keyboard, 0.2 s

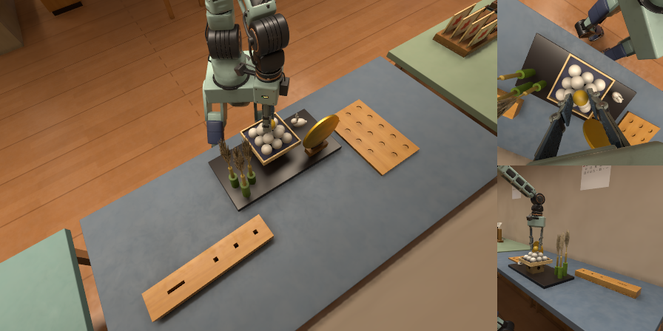R 16 593 473, 0 100 0, 23 0 97, 35. Base. Camera 772, -7 88 47, 100 8 0

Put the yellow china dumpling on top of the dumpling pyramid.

> f8 s1 x5
